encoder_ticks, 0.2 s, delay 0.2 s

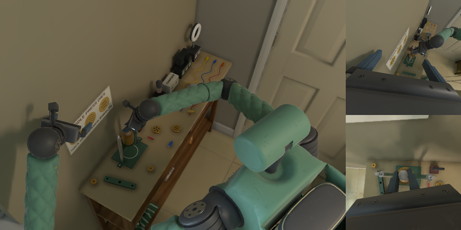R joints 65 20 -69 118 -133 90 49, 680 147 223, 44 32 -84, 59 -80 0, 23. L joints 43 62 5 126 -81 90 -4, 602 390 561, 55 -58 -60, -78 -62 -11, 110. Torso joints 679. Camera -99 565 1467, 45 -41 -80, -64 -77 3
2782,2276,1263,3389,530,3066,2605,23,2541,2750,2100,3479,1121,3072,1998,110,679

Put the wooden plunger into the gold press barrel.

2766,2281,1250,3385,510,3050,2603,12,2540,2750,2100,3479,1121,3072,1998,110,679
